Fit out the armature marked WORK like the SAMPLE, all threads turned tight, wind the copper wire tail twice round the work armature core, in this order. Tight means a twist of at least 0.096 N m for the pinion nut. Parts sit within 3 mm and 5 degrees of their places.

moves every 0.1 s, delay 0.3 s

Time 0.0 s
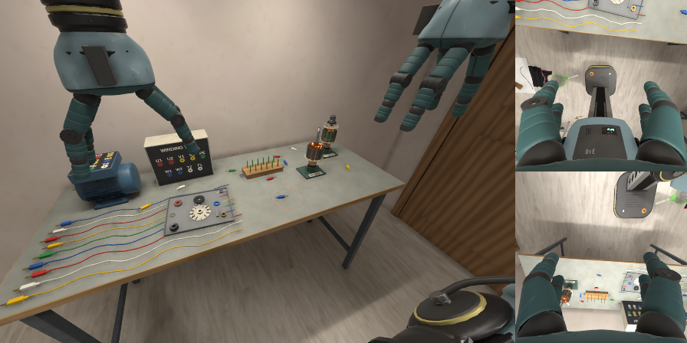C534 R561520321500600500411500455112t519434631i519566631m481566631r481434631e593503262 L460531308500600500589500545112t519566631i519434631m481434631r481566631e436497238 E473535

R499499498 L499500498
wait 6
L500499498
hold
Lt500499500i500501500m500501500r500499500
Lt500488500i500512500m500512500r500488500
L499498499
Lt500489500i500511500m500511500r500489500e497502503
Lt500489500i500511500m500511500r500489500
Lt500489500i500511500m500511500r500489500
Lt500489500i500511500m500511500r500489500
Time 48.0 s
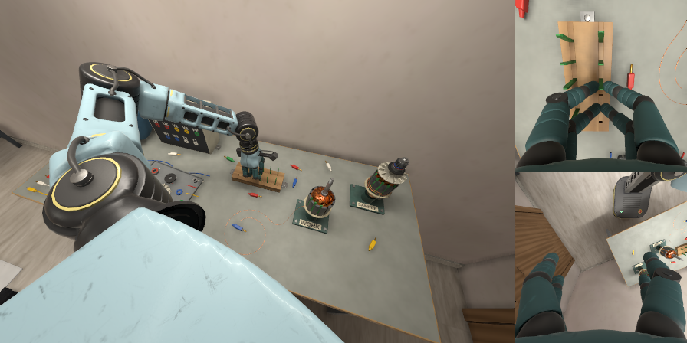C554 R609514208500600500426500567112t519434631i519566631m481566631r481434631e566496157 L497645353512599496470500404003t519509631i519490631m481494630r481506630e427552335 E542554

L501477496
L506468491
L511463484
L518461475
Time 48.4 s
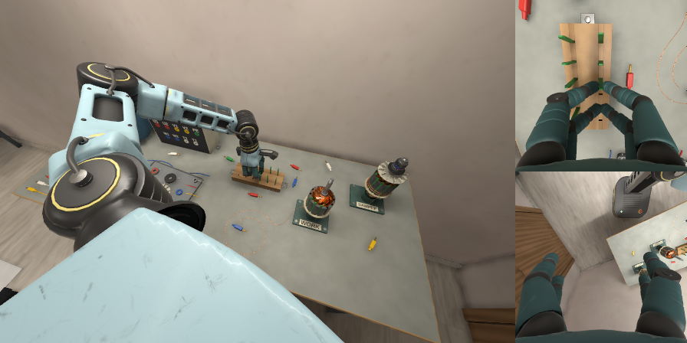C554 R609514208500600500426500567112t519434631i519566631m481566631r481434631e566496157 L497643353511599496470500404002t519509631i519490631m481494630r481506630e426552335 E542554

L523462467500500501500
L529463462e518488509
L532464460e526485512
L536464462499500501500e533482514
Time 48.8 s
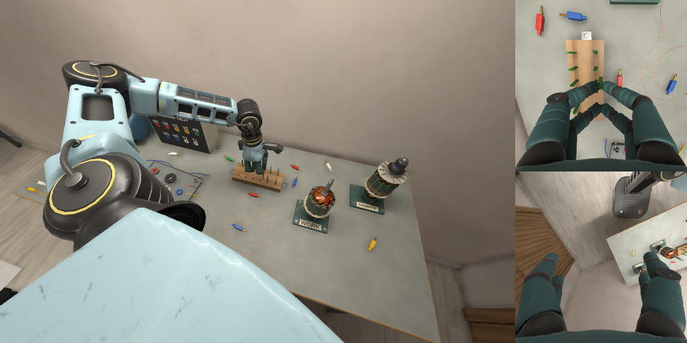C554 R609514208500600500426500567112t519434631i519566631m481566631r481434631e566496157 L502629347512599497470500404002t519509631i519490631m481494630r481506630e425550334 E542554

L539465465
L542465469499500501500
L544467473
L541474477
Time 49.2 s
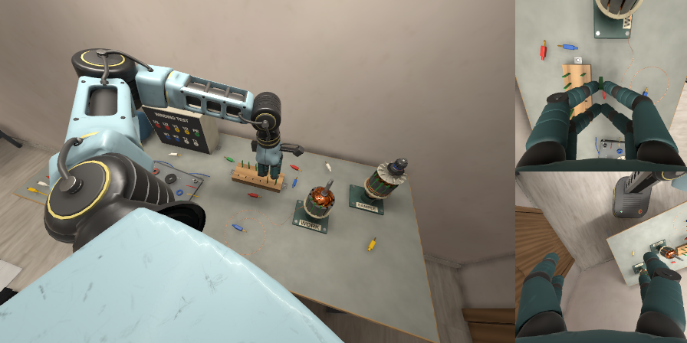C554 R609514208500600500426500567112t519434631i519566631m481566631r481434631e566496157 L514616334510599497471500404002t519509631i519490631m481494630r481506630e436544339 E542554

L535484481500500500500
L525495486
L516504491
L508508496e512499500
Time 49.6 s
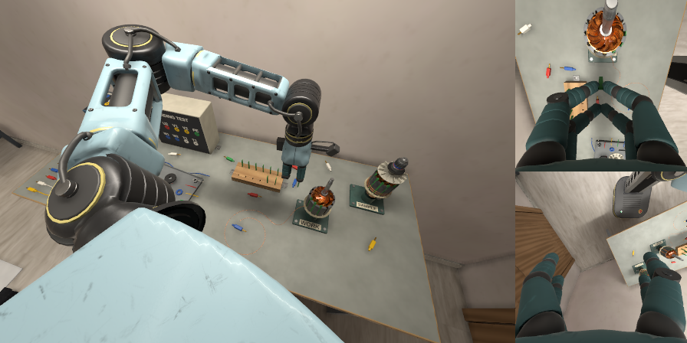C554 R609514208500600500426500567112t519434631i519566631m481566631r481434631e566496157 L527606325509600497471499404002t519509631i519490631m481494630r481506630e448539342 E542554

L503509498
L500506499
hold
hold
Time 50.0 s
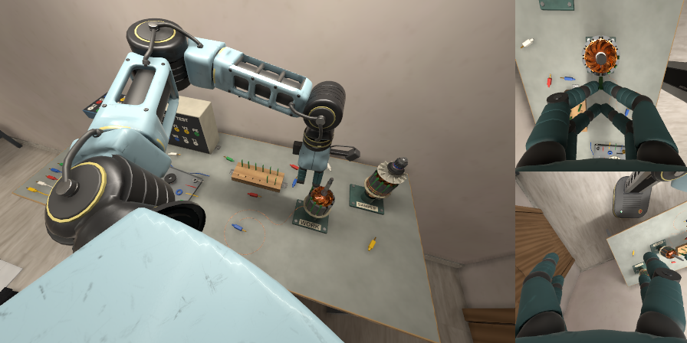C554 R609514208500600500426500567112t519434631i519566631m481566631r481434631e566496157 L535606322509600497471499404002t519509631i519490631m481494630r481506630e457538342 E542554

hold
hold
hold
L498500500
hold
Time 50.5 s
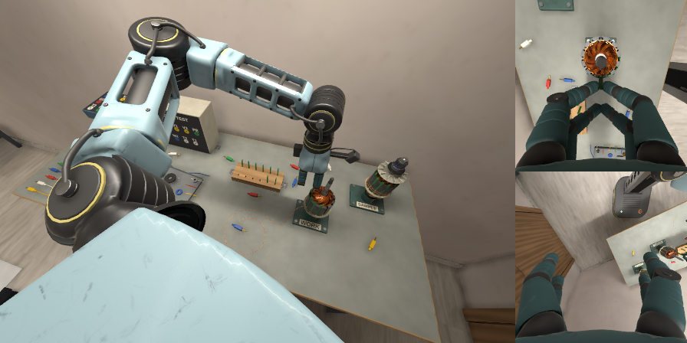C554 R609514208500600500426500567112t519434631i519566631m481566631r481434631e566496157 L535608321509600497471499404002t519509631i519490631m481494630r481506630e457538342 E542554

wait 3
L499502500
L499504500
L499505500
L499506500
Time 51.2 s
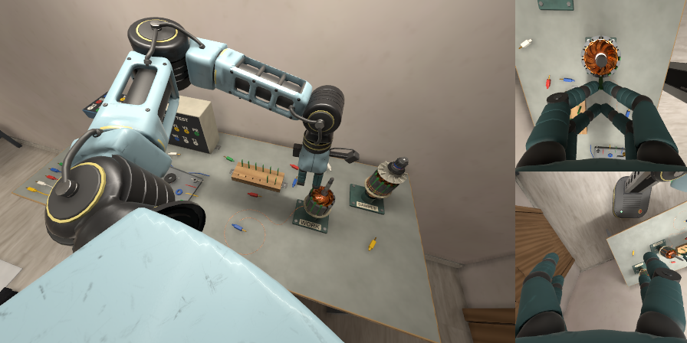C554 R609514208500600500426500567112t519434631i519566631m481566631r481434631e566496157 L535608322509600497471499404002t519509631i519490631m481494630r481506630e457538342 E542554

L499506500
L499506499
L499506499
L499506499
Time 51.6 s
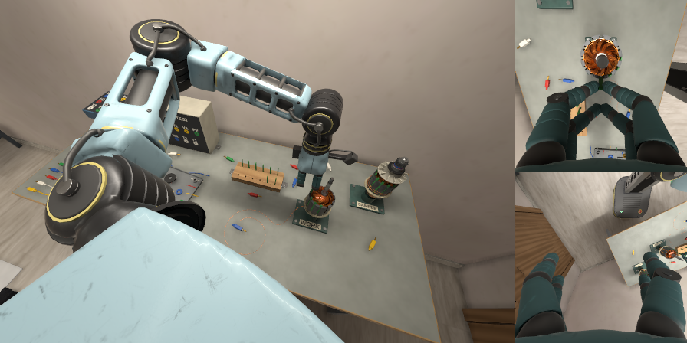C554 R609514208500600500426500567112t519434631i519566631m481566631r481434631e566496157 L535610322509600497471499404002t519509631i519490631m481494630r481506630e457539342 E542554

L499506499
L499505499
L499505500
L499506500
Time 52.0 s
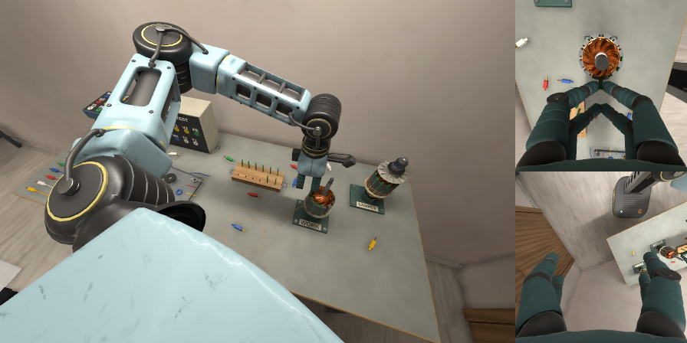C554 R609514208500600500426500567112t519434631i519566631m481566631r481434631e566496157 L535612322509600497471499404002t519509631i519490631m481494630r481506630e458540343 E542554

L499506500
L499506499
L499506499
L499506499
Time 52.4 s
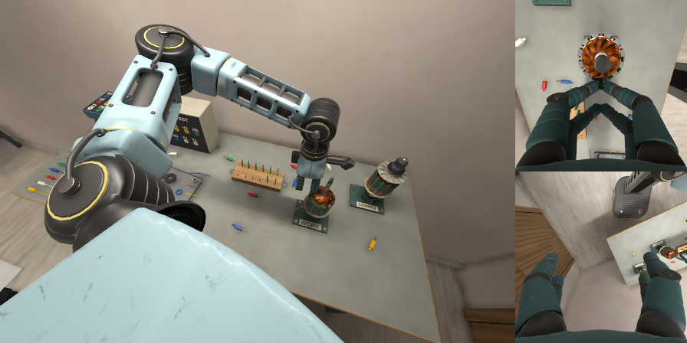C554 R609514208500600500426500567112t519434631i519566631m481566631r481434631e566496157 L535614322509600497471499404002t519509631i519490631m481494630r481506630e458540343 E542554

L499506500
L499506500
L499506500
L499505499
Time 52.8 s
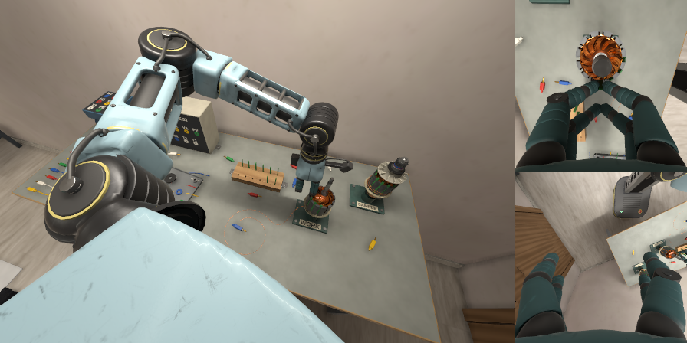C554 R609514208500600500426500567112t519434631i519566631m481566631r481434631e566496157 L535617322509600497471499404002t519509631i519490631m481494630r481506630e459542343 E542554

L499503499
hold
hold
hold
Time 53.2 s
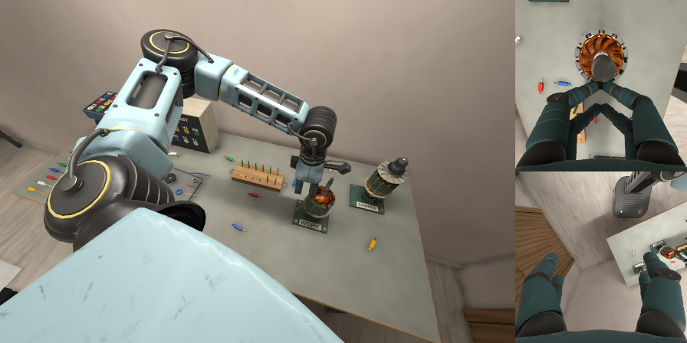C554 R609514208500600500426500567112t519434631i519566631m481566631r481434631e566496157 L535619322509600497471499404002t519509631i519490631m481494630r481506630e459543343 E542554

Lt500497499i500507498m500504498r500496498
Lt500499500i500499500m500499500r500499500
Lt500502500i500498500m500498500r500502500
Lt500504500i500496500m500496500r500504500
Lt500506500i500495500m500494500r500507500
Li500496500
Li500499500m500495501r500505501
hold
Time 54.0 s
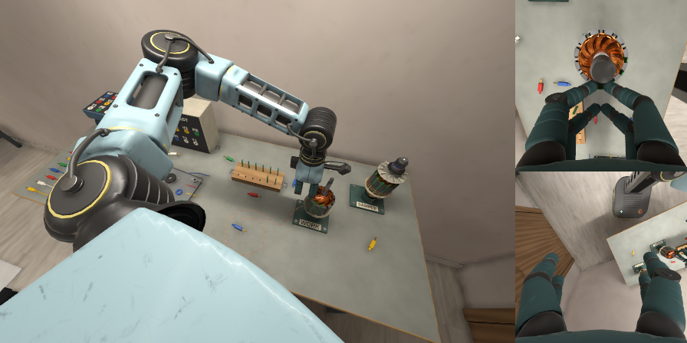C554 R609514208500600500426500567112t519434631i519566631m481566631r481434631e566496157 L535619322509600497471499404008t519512631i519487631m481491630r481509630e459543343 E542554

hold
L499499499
L499496499r500501500
L498492499t500502501
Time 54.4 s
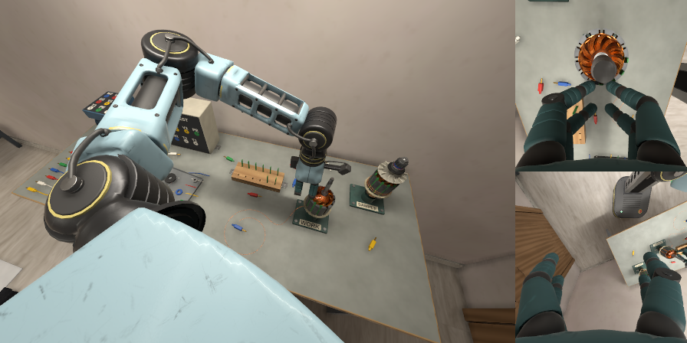C554 R609514208500600500426500567112t519434631i519566631m481566631r481434631e566496157 L535619322509600497471499404013t519514631i519485631m481486631r481514631e459543343 E542554

L496490502t500501500
L492490506
L486494513t500499500
L479500520
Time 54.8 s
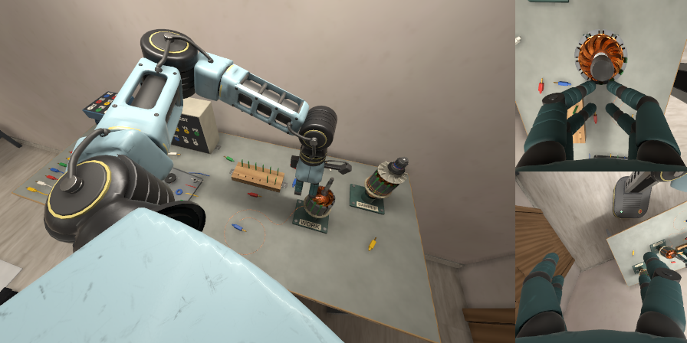C554 R609514208500600500426500567112t519434631i519566631m481566631r481434631e566496157 L535617321509600497471500404014t519516631i519485631m481485631r481515631e458542343 E542554

L471510527
L464520533500500499500e462509495
L460526537
L459529538500500499500
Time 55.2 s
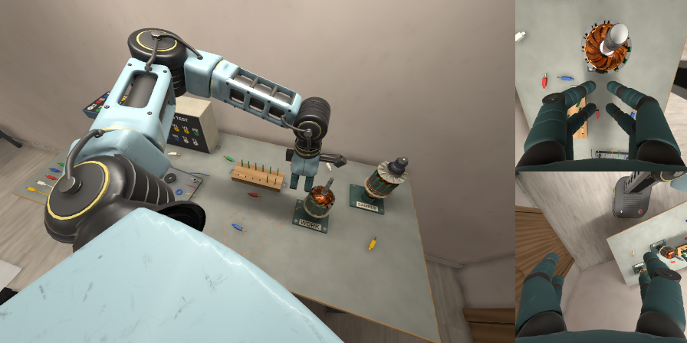C554 R609514208500600500426500567112t519434631i519566631m481566631r481434631e566496157 L530616327509600497471499404014t519515631i519485631m481485631r481515631e450543342 E542554

L460530537
L463531535501500499500
L468530529
L475527522
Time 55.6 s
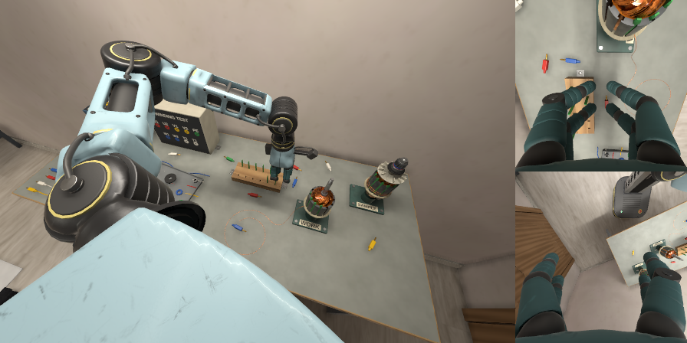C554 R609514208500600500426500567112t519434631i519566631m481566631r481434631e566496156 L516625340511599496470499404014t519515631i519485631m481485631r481515631e436548339 E542554

L484521515
L491516507
L496509502
hold
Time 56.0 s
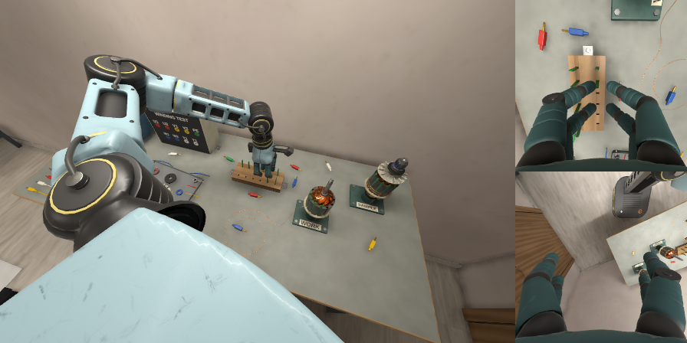C554 R609514208500600500426500567112t519434631i519566631m481566631r481434631e566496156 L506636350512599496470500404014t519515631i519485631m481485631r481515631e431551337 E542554

L500501499
L500500499
hold
hold
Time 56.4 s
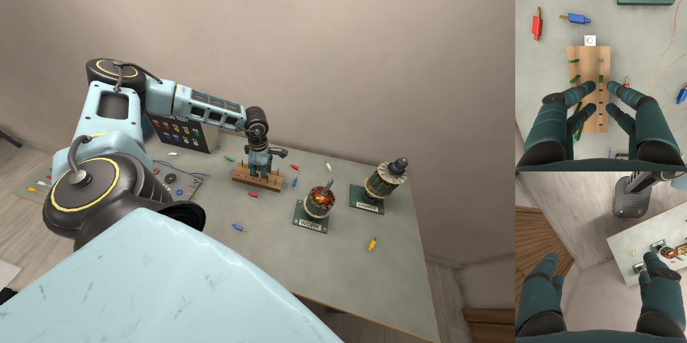C554 R609514208500600500426500567112t519434631i519566631m481566631r481434631e566496156 L504639351511599496470500404014t519515631i519485631m481485631r481515631e431552337 E542554

hold
hold
L500499499
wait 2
L500505499
L500511499
L499514499
L499512499t500494500i500506500m500505500r500494500
L499508499
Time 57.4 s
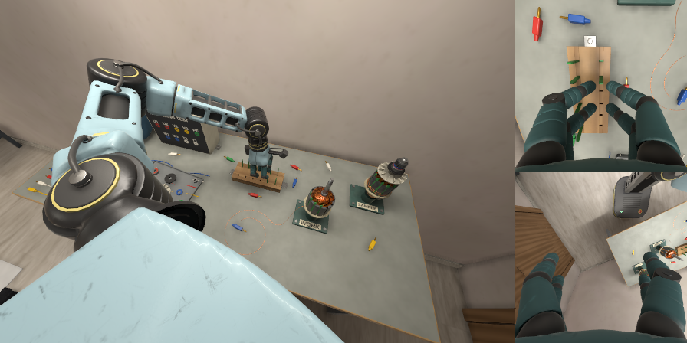C554 R609514208500600500426500567112t519434631i519566631m481566631r481434631e566496157 L504640351511599497470500404014t519515631i519485631m481485631r481515631e432552338 E542554

L500505499t500494500i500506500m500506500
Lt500494500i500506500m500506500r500494500
Lt500499500i500501500m500506500r500494500
Lt500497498i500504498m500502499r500498499
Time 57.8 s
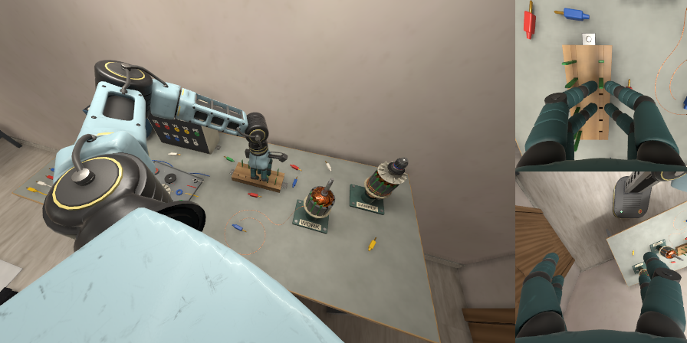C554 R609514208500600500426500567112t519434631i519566631m481566631r481434631e566496156 L504645351511599497470500404005t519510632i519489632m481489631r481511631e433553338 E542554

Lt500494497i500510496m500506497r500495497
Lt500491496i500515493m500510494r500490494
hold
hold
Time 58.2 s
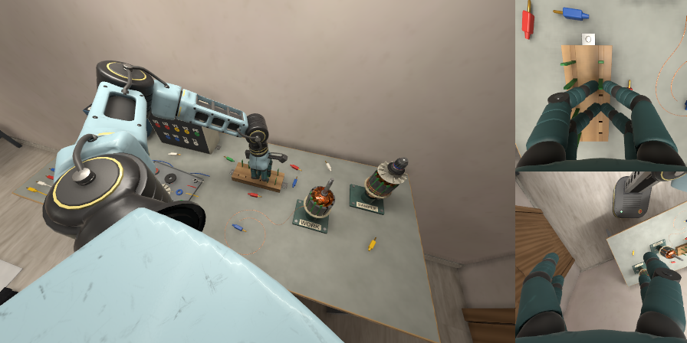C554 R609514208500600500426500567112t519434631i519566631m481566631r481434631e566496157 L505645351511599497470500404004t519509632i519489632m481493631r481507631e433553338 E542554

L499496499i500513494
L499492499
L500483498500501500500
L503475496500502500500e495491499
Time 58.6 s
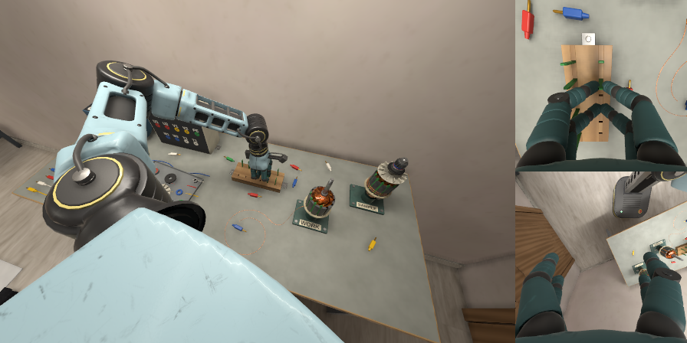C554 R609514208500600500426500567112t519434631i519566631m481566631r481434631e566496156 L504645351511599497470500404002t519508631i519490632m481494630r481506630e433553338 E542554

L508465490500504500500e497490500
L513459483500507500500e499488499
L520456473500512500500e505488502
L527456467500515500500e516487506
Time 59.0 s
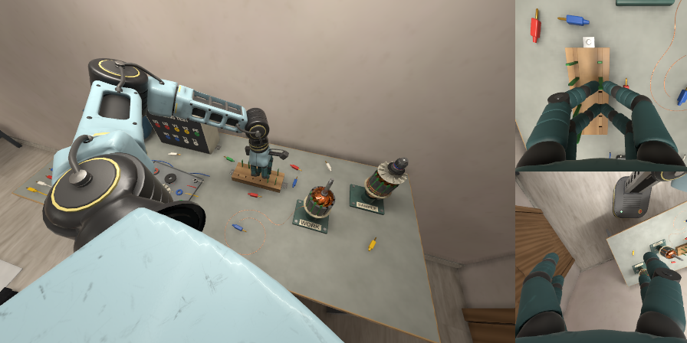C554 R609514208500600500426500567112t519434631i519566631m481566631r481434631e566496156 L506637350511599497468500405002t519508631i519490632m481494630r481506630e431550337 E542554

L533458464500517501500e526485509
L538459466501518501500e535482511
L542459470501519501500
L545460475501519500500
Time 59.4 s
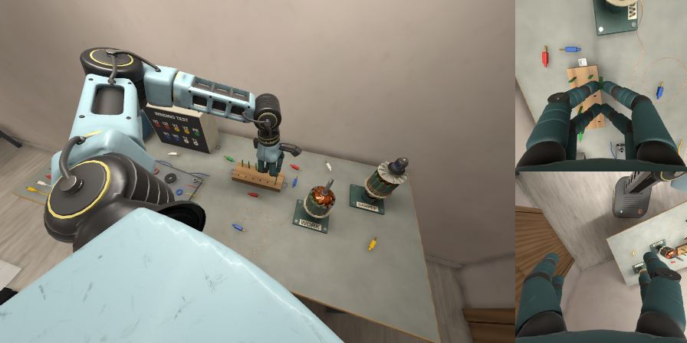C554 R609514208500600500426500567112t519434631i519566631m481566631r481434631e566496157 L513623341511599496456501410002t519508631i519490632m481494630r481506630e433547338 E542554

L543468480500517500500
L538477484500515500500
L529489488500511500500
L519500492500507499500
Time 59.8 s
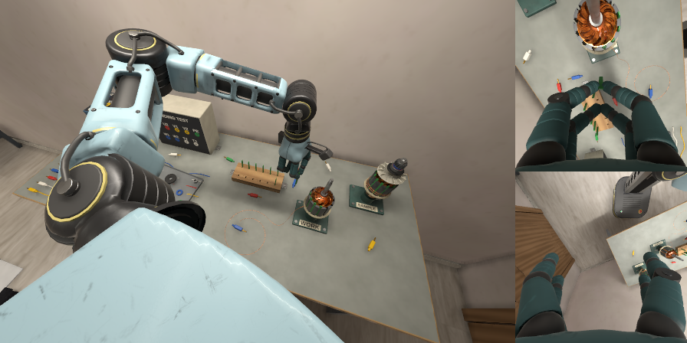C554 R609515208500600500426500567112t519434631i519566631m481566631r481434631e566496156 L530608330508600495434501424002t519508631i519490632m481494630r481506630e450540342 E542554

L510507496
L503509498
L500506499
hold
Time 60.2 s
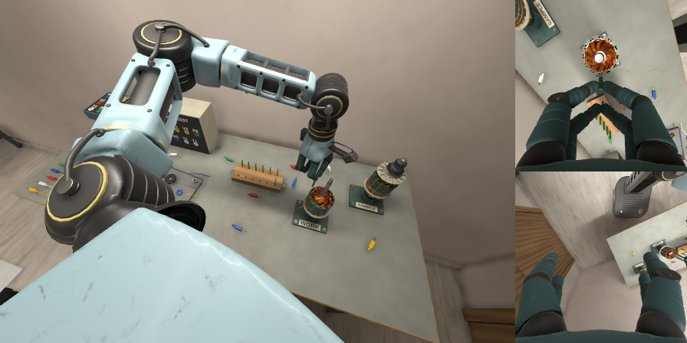C554 R609515208500600500426500567112t519434631i519566631m481566631r481434631e565496156 L538607327507600494427501432002t519508631i519490632m481494630r481506630e459539343 E542554

hold
hold
hold
hold
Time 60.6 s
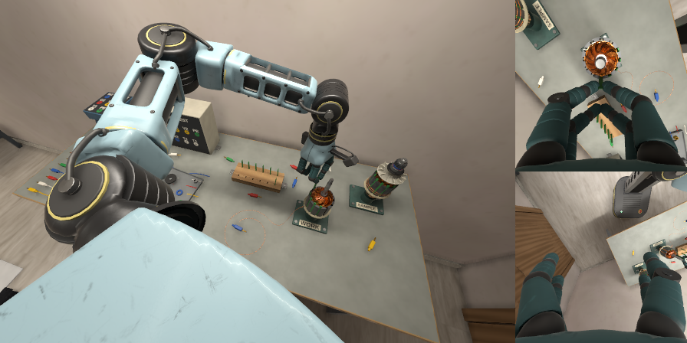C554 R609515208500600500426500567112t519434631i519566631m481566631r481434631e566497156 L539608327508599494427502432002t519508631i519490632m481494630r481506630e460540343 E542554

L498500500
hold
L498500500500501500500
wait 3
L499501500
